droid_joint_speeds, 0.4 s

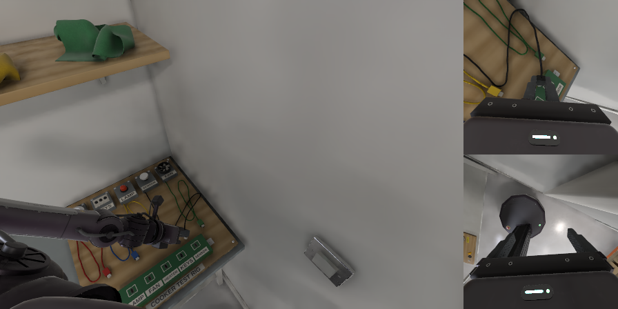R joints -60 4 2 137 -14 -77 16, 166 -217 105, 0 0 -100, 0 -100 0, 110. L joints 27 82 -86 111 1 -14 -81, 374 314 78, 51 -25 -82, 1 -95 30, 17. Torso joints 944. Base. Head 23 46. Camera 126 33 795, 64 27 -71, 39 -92 0

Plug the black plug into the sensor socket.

[0.00, 0.00, 0.00, 0.00, 0.00, 0.00, 0.00, 0.00, -0.35, -0.23, -0.27, -0.19, 1.19, 0.38, -1.27, 1.00, 0.000, 0.000, 0.000, 0.000, 0.00, 0.00]
